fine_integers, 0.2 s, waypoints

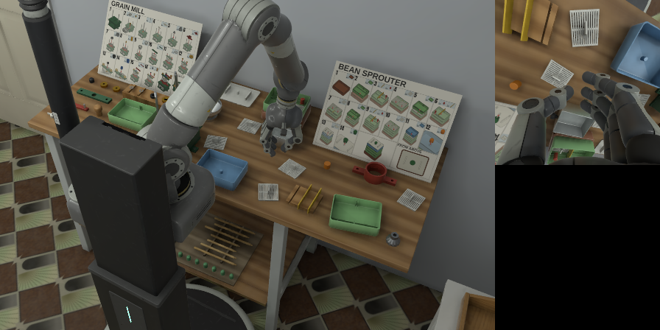R 508 -111 108, -2 6 -100, -37 93 7, 12, tips 0 -19 175, 30 16 178, 0 17 178, -30 17 178. Base. Camera -669 -621 1282, 63 33 -70, 48 -87 2
50848,-11139,10776,5852,-30772,-1035,1235,0,-1912,17539,3034,1647,17804,0,1653,17775,-3034,1694,17786,0,0,0

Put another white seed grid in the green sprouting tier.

41149,-13248,7578,6741,-30397,-1196,1259,0,-1928,17536,3034,1704,17801,0,1674,17763,-3034,1706,17781,-2,-1,-2
